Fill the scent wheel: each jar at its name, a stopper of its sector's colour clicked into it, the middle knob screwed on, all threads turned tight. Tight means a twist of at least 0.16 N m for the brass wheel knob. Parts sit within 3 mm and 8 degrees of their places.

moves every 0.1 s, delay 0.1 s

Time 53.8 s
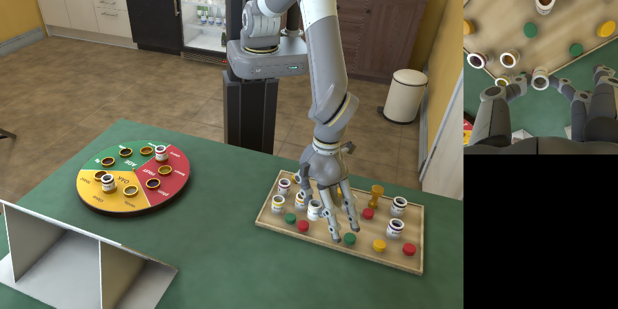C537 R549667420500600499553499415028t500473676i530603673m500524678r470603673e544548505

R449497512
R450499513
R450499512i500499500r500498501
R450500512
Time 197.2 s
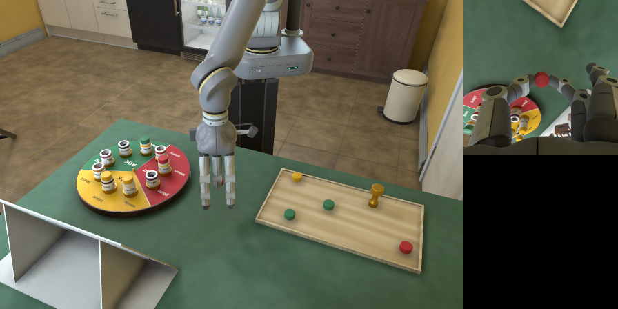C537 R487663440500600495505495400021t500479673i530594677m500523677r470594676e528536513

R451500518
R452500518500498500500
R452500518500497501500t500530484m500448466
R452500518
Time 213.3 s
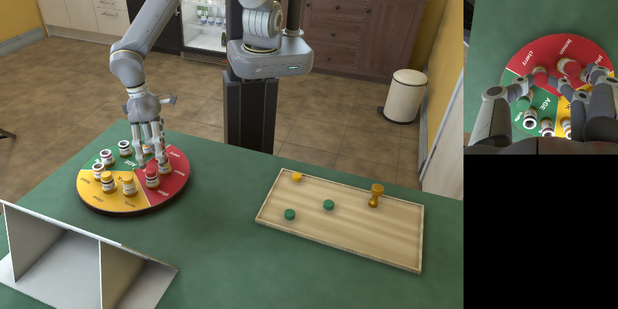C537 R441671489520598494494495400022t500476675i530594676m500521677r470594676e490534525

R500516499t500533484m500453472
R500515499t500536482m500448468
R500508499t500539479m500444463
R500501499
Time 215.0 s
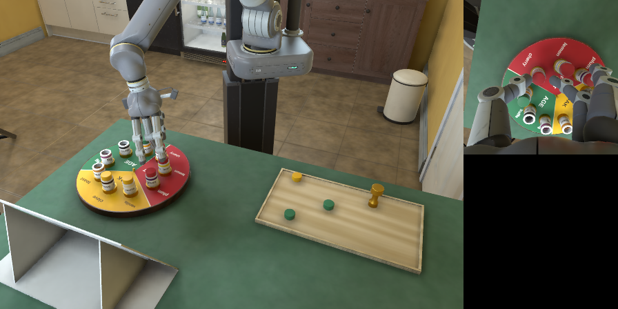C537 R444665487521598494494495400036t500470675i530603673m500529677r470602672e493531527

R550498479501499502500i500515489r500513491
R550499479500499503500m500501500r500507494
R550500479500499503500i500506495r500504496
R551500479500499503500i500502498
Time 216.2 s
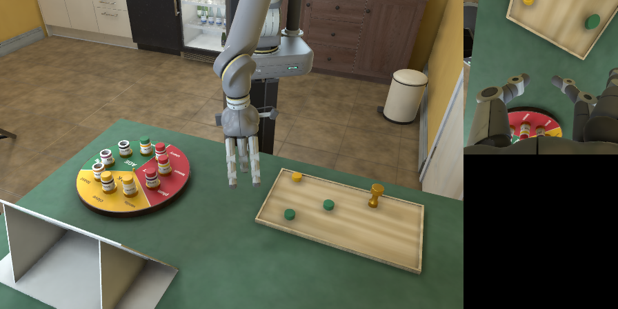C537 R510664460509599496499496400042t500466676i530625657m500532678r470625657e533525526

R550500479499499502500
R550500479500499502500
R550500479500498503500
R551502478500498503500
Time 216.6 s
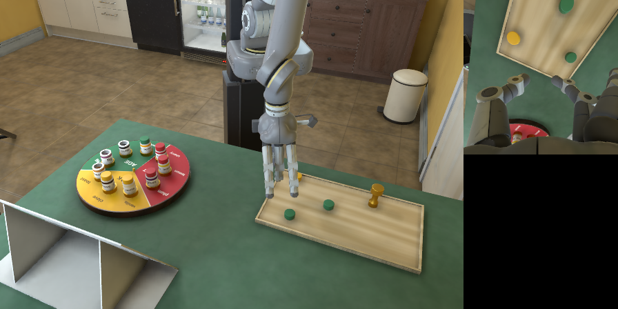C537 R533664450505600496500496400042t500466676i530625657m500532678r470625657e546529524

R550504479500499502500
R548508479499499502500
R545512481e529522492
R536519486e523522490
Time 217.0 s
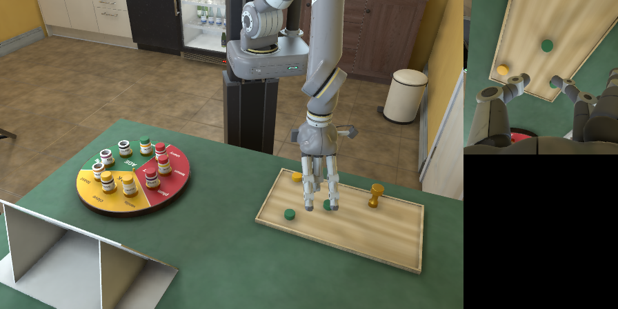C537 R555666441501600496503496400042t500466676i530625657m500532678r470625657e558536521

R523523490e514520489
R510521494499500500500e507514491
R503516498
R500508501
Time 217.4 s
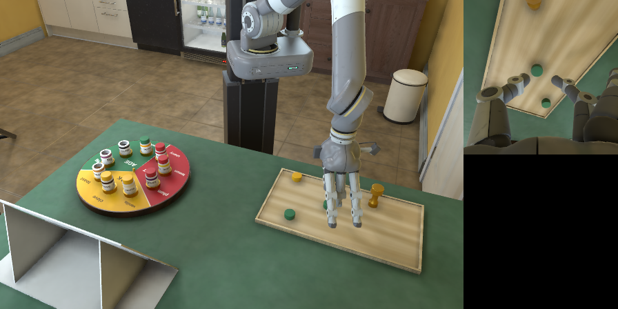C537 R566675436500600496503496400042t500466676i530625657m500532678r470625657e566545517

hold
R500500500
R500500500
hold
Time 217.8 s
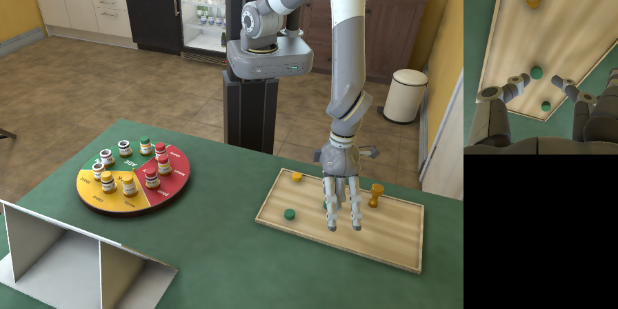C537 R566677436500600495503495400042t500466676i530625657m500532678r470625657e566546516

hold
hold
R500503502
R500507505
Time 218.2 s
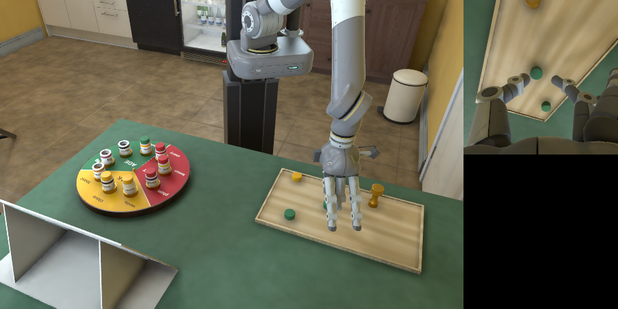C537 R566677436500600495503495400042t500466676i530625657m500532678r470625657e566546516

R500512505
R500514503
R500513501
R499509500
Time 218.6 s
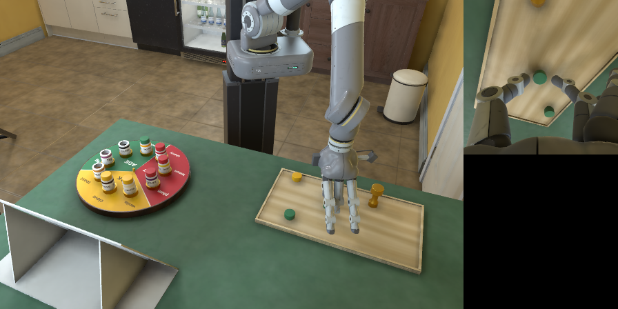C537 R567683438500600495503495400042t500466676i530625657m500532678r470625657e567547515

hold
R500500500
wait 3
Rt500508500m500492500
Rt500512500m500488500
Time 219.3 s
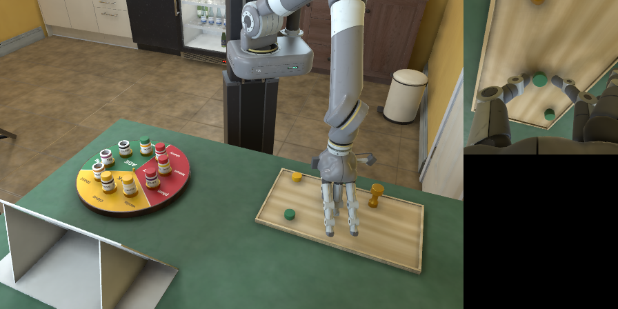C537 R566684438500600495503495400042t500466676i530625657m500532678r470625657e567549514

Rt500512500m500488500
Rt500504499i500499501m500494498r500500501
Rt500517492i500495504m500472487r500495504
Rt500532484i500493506m500452471r500493506
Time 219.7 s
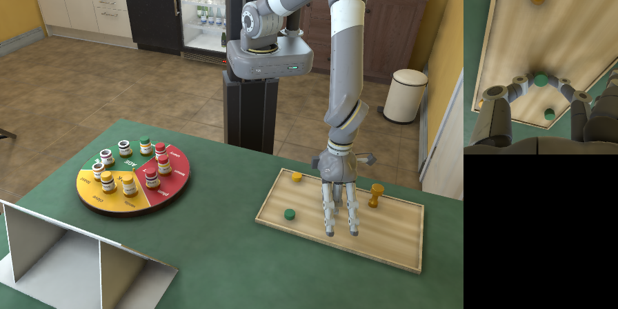C537 R566684438500600495503495400026t500475676i530624657m500524679r470625657e567549514

Rt500539478i500492506m500445462r500490508
Ri500492506r500494505
R500495500t500538479i500492506m500444462r500496503
R500487500i500492505r500498502
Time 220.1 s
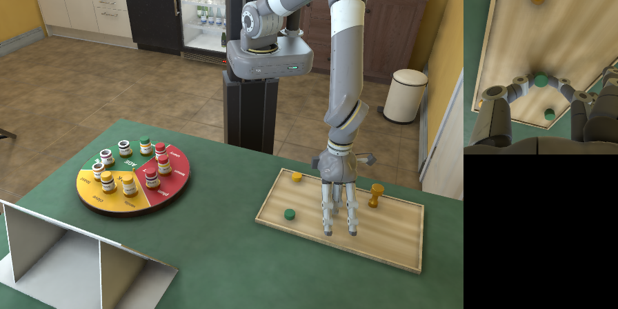C537 R566684438500600495503495400022t500477674i530616664m500522677r470612668e567549514

R495476502i500492505r500497502
R487465505i500492505
R477462509i500492505
R466468513501499500500i500492505
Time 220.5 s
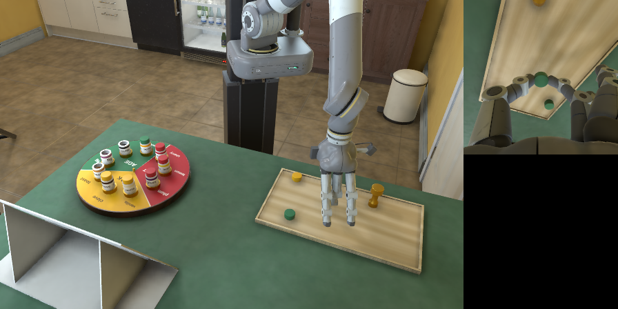C537 R564674439500600495503495400021t500477674i530606670m500522677r470607671e564542519

R456478516i500492504
R452486517
R450493519501499500500
R450497519i500498501
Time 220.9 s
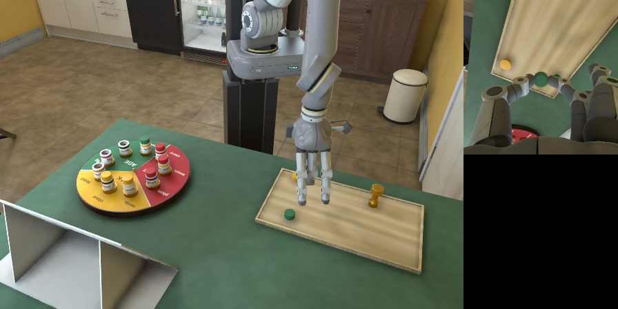C537 R546664445501600495504495400021t500477674i530597675m500522677r470606672e554532525

R449499519500499501500
R449500519e480492504
R450500519e480494503
R450500518501499500500e478494502
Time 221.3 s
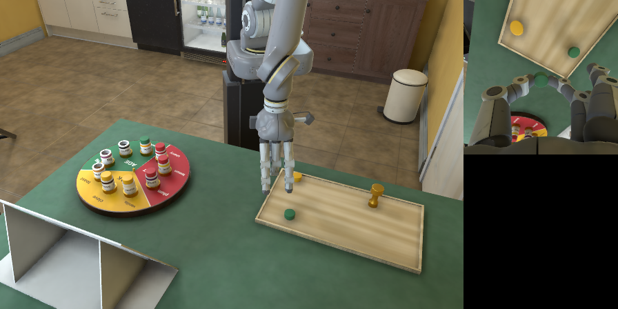C537 R524663454500600495506495400021t500477674i530595676m500522677r470606672e544526527

R450500519
R450500519
R450500519500499501500
R450500519
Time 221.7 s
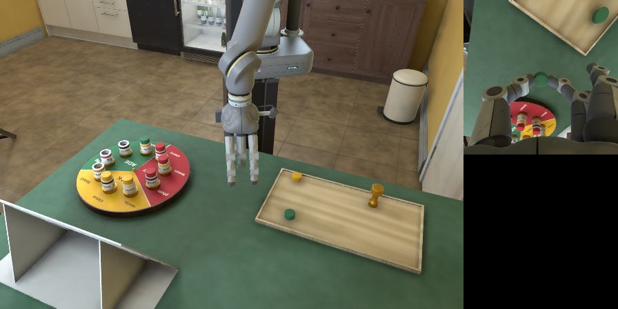C537 R502663462501600496507496400021t500477674i530595676m500522677r470606672e533524528

R450500519500499500500
R450500518
R449500518
R450500519500499501500
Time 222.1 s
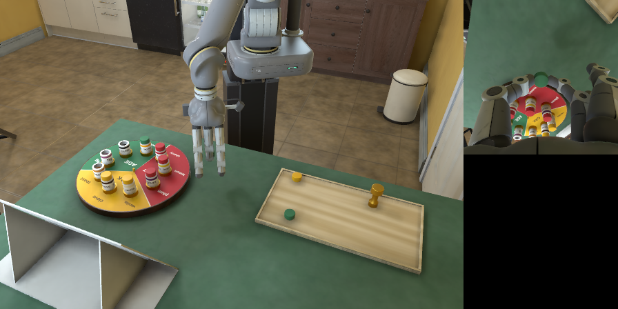C537 R479663470501600495508495400021t500477674i530595676m500522677r470606672e521523528

R450500519
R450500519
R449500519501499500500e476507497
R449499519e476508498
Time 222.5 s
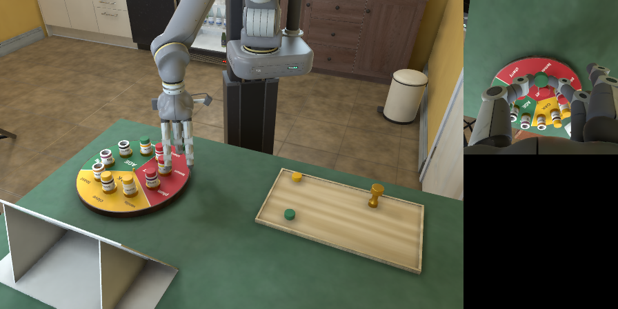C537 R457663479500600495509495401021t500477674i530595676m500522677r470606672e510525529

R450500519500499501500e474508499
R450500519e473508500
R451500518e472510500
R451501518e471512501
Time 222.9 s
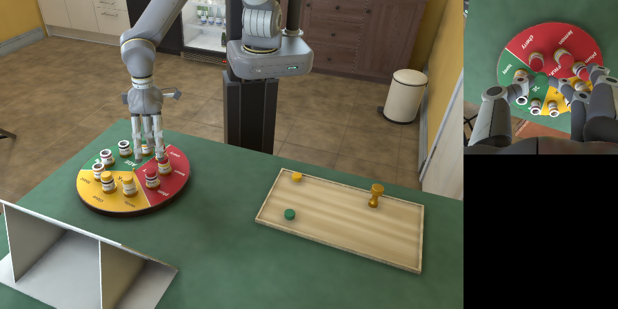C537 R435663487500600496511496401021t500477674i530595676m500522677r470606672e498528528

R455502517e473512501
R462502515e477511501
R474504510e483510499
R486508505e489508498
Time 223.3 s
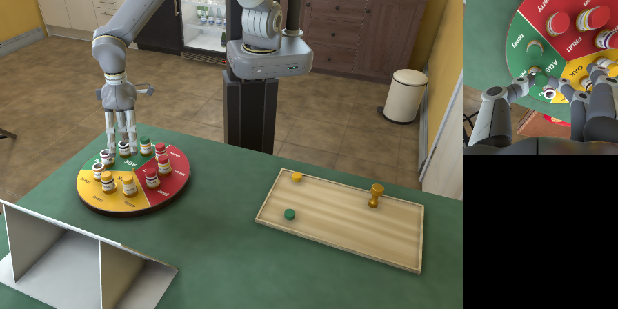C537 R415664494501600496511496401021t500477674i530595676m500522677r470606672e486534528

R495508502e494505498
R499504500e498502499
Re500501499
R500500500500499500500
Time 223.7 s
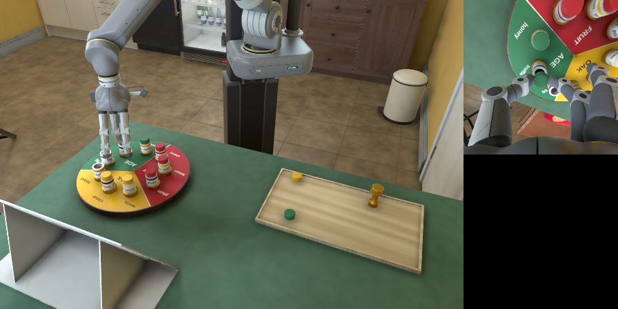C537 R411666496500600496511496401021t500477674i530595676m500522677r470606672e483536528

hold
hold
R501499500
hold
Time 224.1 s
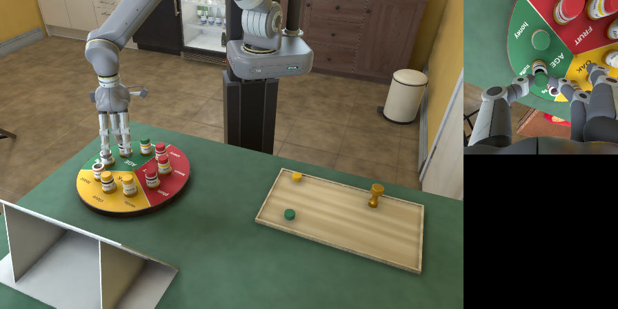C537 R411667496500600496512496401021t500477674i530595676m500522677r470606672e483536528

hold
hold
R500503501
R500506501
R500507501
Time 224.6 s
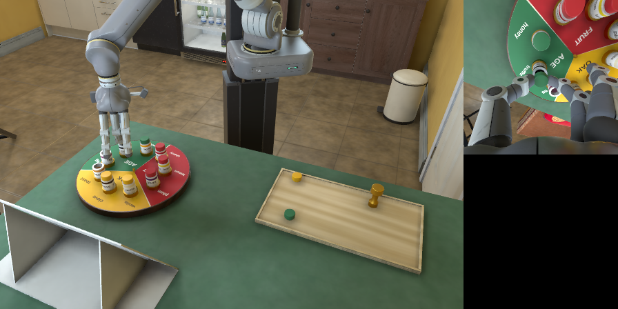C537 R411667496500600496512496401021t500477674i530595676m500522677r470606672e483536528

R499506501
R500506501
R500507500
R500509500
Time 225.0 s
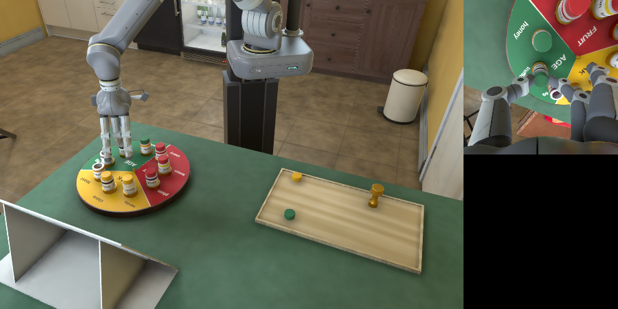C537 R411670496500600496512496401021t500477674i530595676m500522677r470606672e481537527

R500510500
R500514500
R500517500
hold
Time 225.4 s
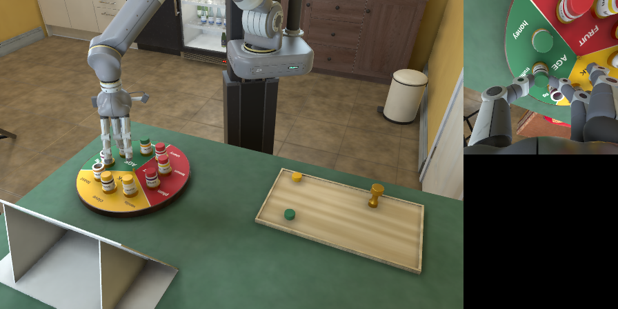C537 R411671496500600495512495401021t500478674i530595676m500522676r470606672e480538527

R500514499
R500508499
R500501499
R500500499
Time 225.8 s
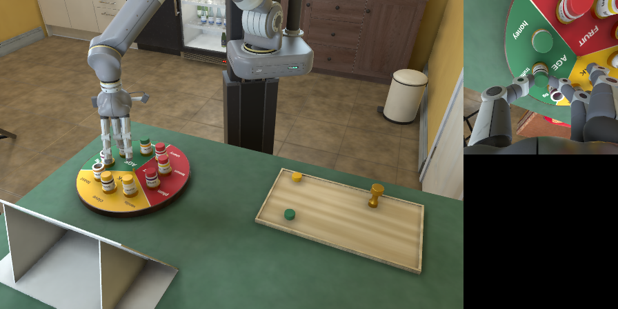C537 R411671496500600495512495401021t500478674i530595676m500522676r470606672e481538527

R500501500500500500500
hold
hold
R500500500t500529486m500455475r500501499
Rt500510496m500483494r500501500
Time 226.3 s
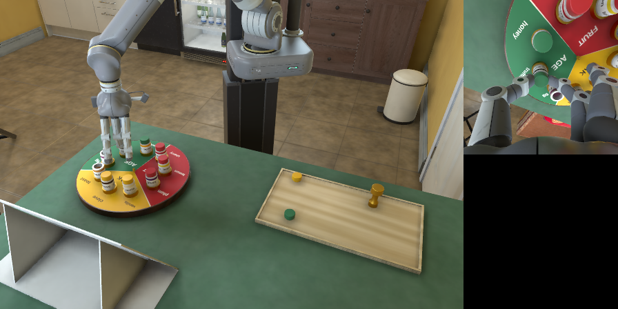C537 R411671496500600495512495401021t500478674i530595676m500522677r470606672e481538527

R500499500t500499500m500500501r500501500
R501497500t500498500m500501500
R502491500t500497500m500502500
R506485499t500497500m500503499
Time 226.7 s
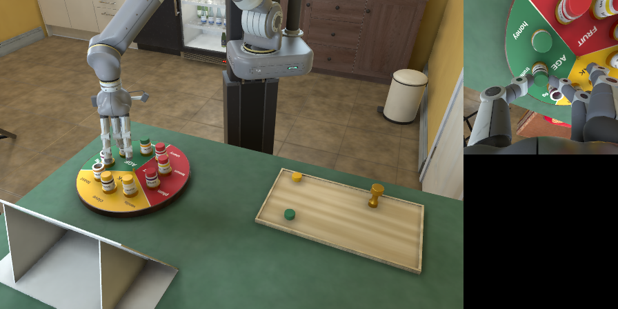C537 R411670496500600495512495401027t500475674i530595676m500525678r470606672e481538527

R521483495t500493501i500514492m500506500r500508494
R537486493500498500500i500517491r500514489
R546490490500496500500t500495501i500519488r500513490e531482503
R550495490501495500500t500497501i500516489
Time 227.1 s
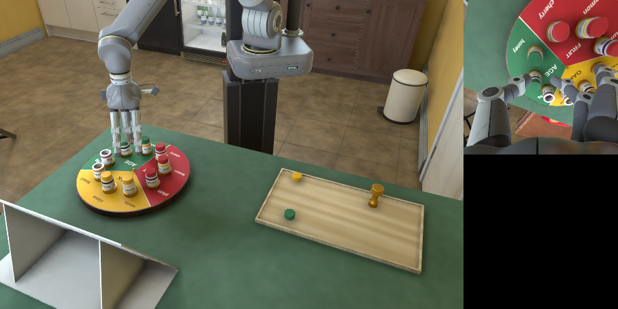C537 R422664494500600495514495401038t500469675i530609669m500530677r470610669e488531530

R551498489501495499500i500513490
R551499489500494499500m500501500
R551499490500494500500t500499500r500513489
R552500490500494500500i500502498
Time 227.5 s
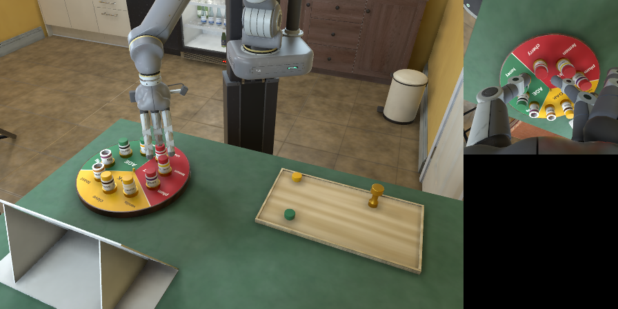C537 R445663489501600495522495403041t500467676i530623658m500531678r470614666e501525532

R552500489500493499500r500510491
R551500489501493499500r500504496
R550500490501494500500
R552501489500494500500r500502498
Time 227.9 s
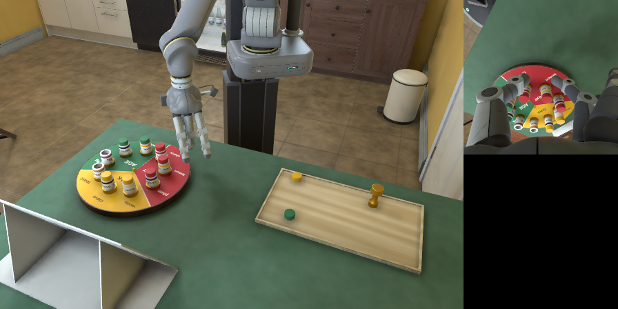C537 R468662485501600496532496405042t500466676i530624657m500531678r470622660e512520535

R552500489500494499500
R551500490500494499500
R550500490500493499500r500505496
R551500489500493499500
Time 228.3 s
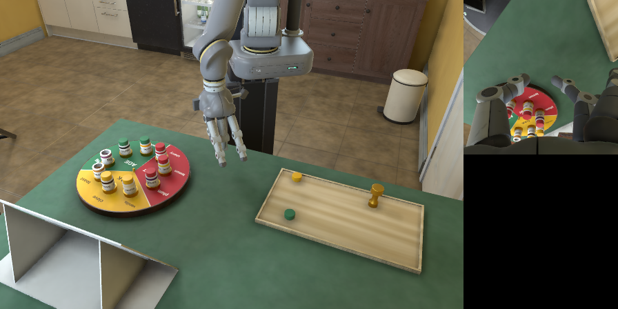C537 R491663480502600496541495409042t500466676i530624657m500531678r470621660e521518537

R551500489500494500500r500503497e522499501
R552500490500494500500e523500501
R552500490500494499500
R551501490500494499500
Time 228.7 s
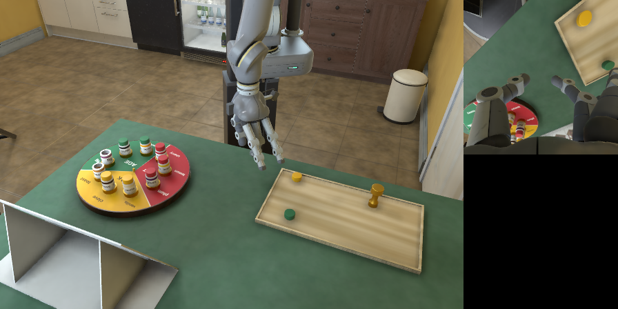C537 R514663475502600496549496413042t500466676i530624657m500531678r470625657e530517538

R550503489500493500500
R550505489500494500500
R549511490500495499500
R544517491499496499500
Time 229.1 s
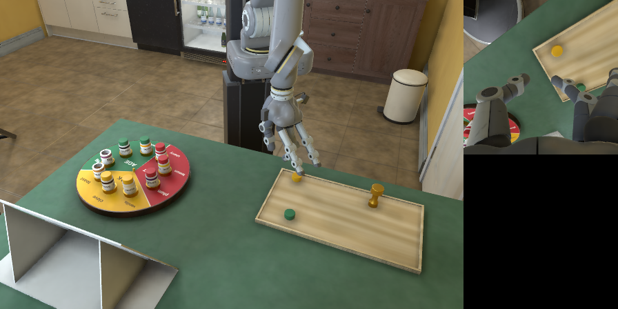C537 R536664471502600497557496418042t500466676i530624657m500531678r470625657e539519537

R531523493
R519525496500499500500
R508521499
R503515499
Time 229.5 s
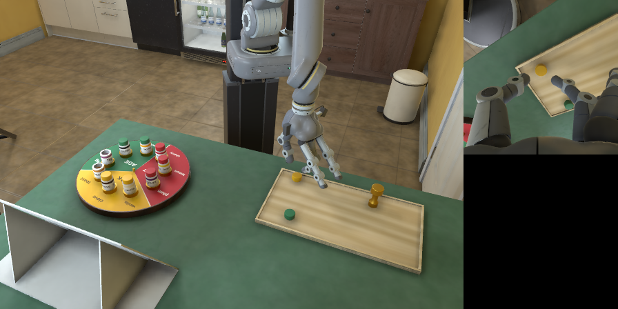C537 R548675468502600497560497420042t500466676i530624657m500531678r470625657e546525530

R500508500499500499500
hold
hold
hold
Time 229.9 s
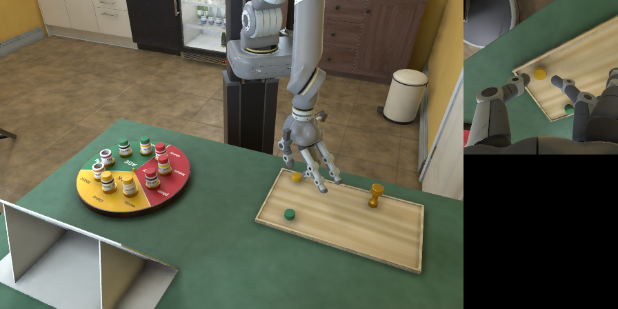C537 R548677468503600496560495420042t500466676i530624657m500531678r470625657e546527527

hold
R500503500
R500508500
R500512499
R499514499
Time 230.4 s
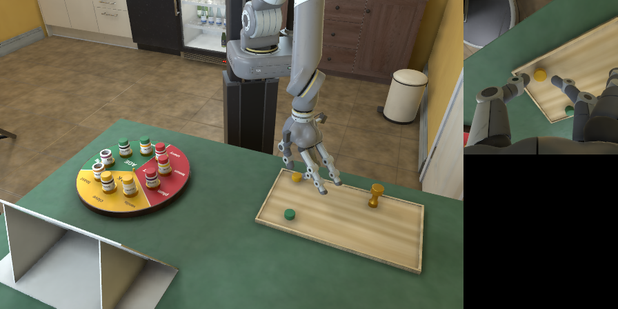C537 R549680468503600496560495420042t500466676i530624657m500531678r470625657e546528526

R499512500
R499508500
hold
hold
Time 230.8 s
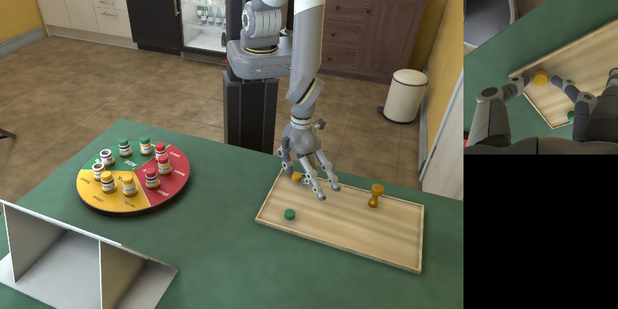C537 R548684468503600496560495420042t500466676i530624657m500531678r470625657e546531522

hold
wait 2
Rt500508500m500493500
Rt500512500m500489500
Rt500512500m500489500
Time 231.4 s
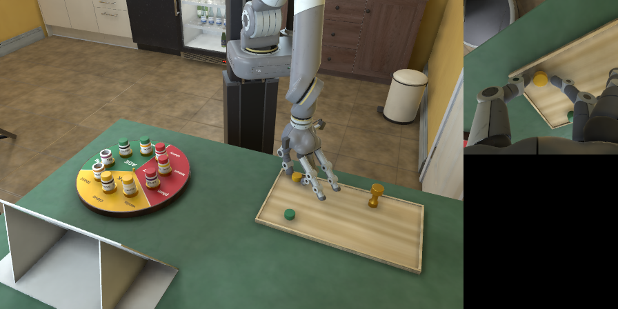C537 R548684468503600496560495420035t500470676i530624657m500528678r470625657e546531522

Rt500501500m500499500
Rt500510496i500497503m500483494r500497503
Rt500525488i500493506m500460479r500493506
Rt500539479i500493506m500445463r500493506
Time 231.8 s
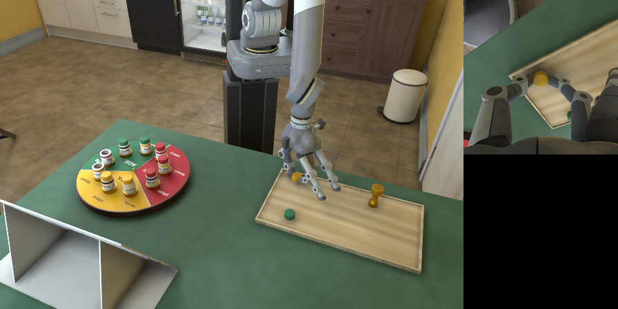C537 R548684468503600496560495420024t500475675i530623658m500522677r470624658e546531522

Rt500538479i500492506m500446463r500492506
R500496501t500539479i500492506m500445463r500492506
R500488500i500492506r500492506
R496476500i500492505r500492505e500487516
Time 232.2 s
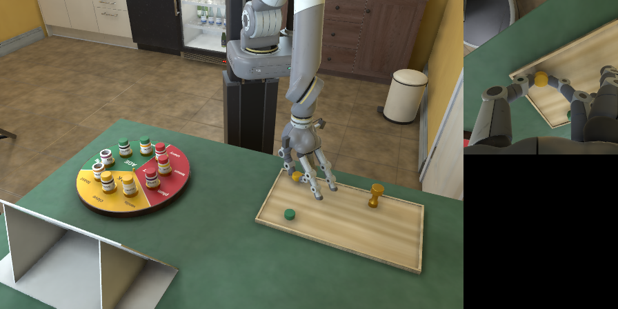C537 R548683468503600496560495420021t500477674i530613666m500522677r470614666e546530523

R489466500500501500500i500492505m500444462r500492505e496482523
R477463500500502500500i500492505r500492505
R464468500501503500500i500492505r500492505
R455477500501504500500
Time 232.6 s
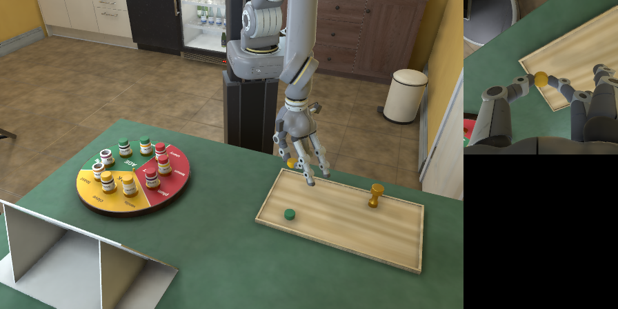C537 R541669468503600495558495419021t500477674i530604672m500522677r470604672e544523532

R450486500501504500500
R448492500500505500500
R448497499500505500500
R448500500500505501500
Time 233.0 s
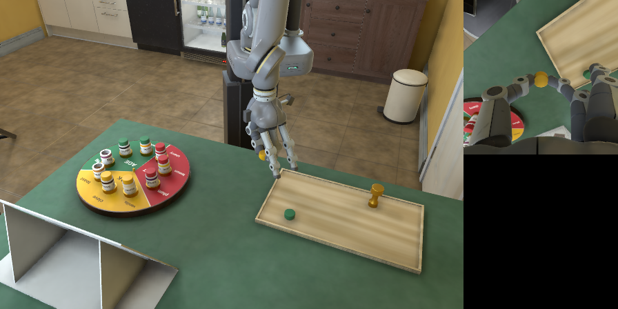C537 R519663468503600496552495415021t500477674i530599675m500522677r470600675e534520535

R448500500500505501500
R447499499500505500500
R447500499500505500500
R447501500500505501500e483508489
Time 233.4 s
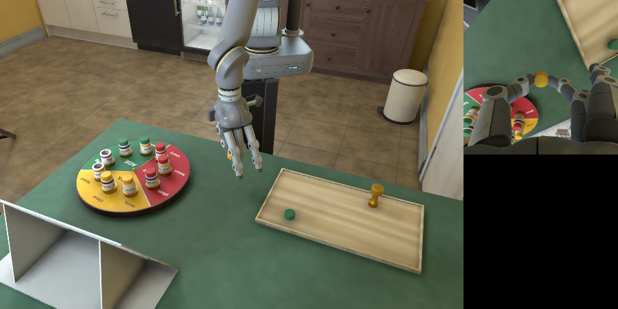C537 R496663468503600496546495411021t500477674i530599675m500522677r470600675e525521532

R448500500500505501500
R449500500500505501500
R447500500500505501500
R447500500500505500500
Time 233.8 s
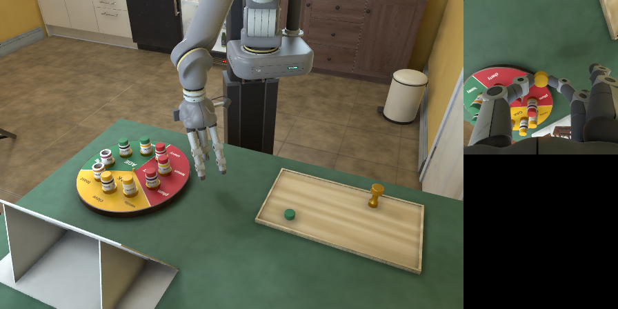C537 R473663468502600496539496408021t500477674i530599675m500522677r470600675e516524527

R448500499500505500500
R448500499500505500500
R448500500499505501500
R447500500499505501500
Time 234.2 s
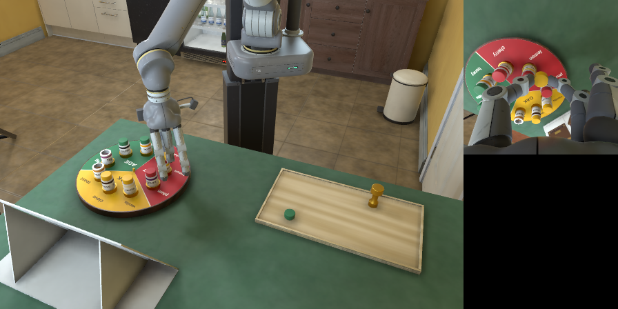C537 R449663467502600496532496405021t500477674i530599675m500522677r470600675e504530523

R448499500500505500500e475518490
R448500500500505500500e475520490
R448500499500505501500
R448500500499504501500
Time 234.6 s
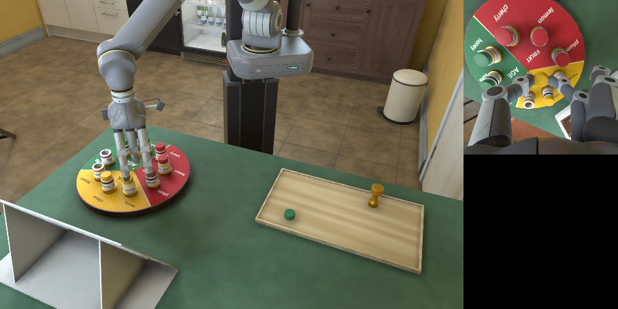C537 R426663467502600496524496403021t500477674i530599675m500522677r470600675e493538519

R449501500499503501500
R453502500
R461502499
R473504500
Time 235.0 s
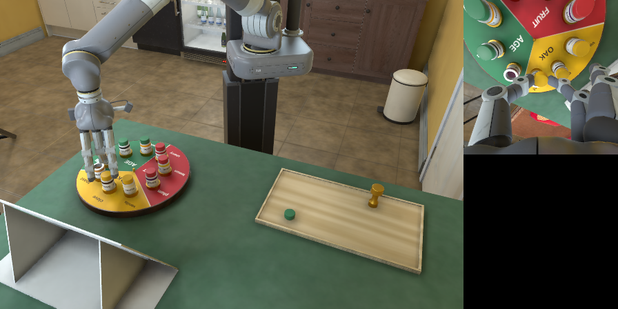C537 R405664467501600496521496402021t500477674i530599675m500522677r470600675e480548517

R486508500
R495508500
hold
R500500500500501500500
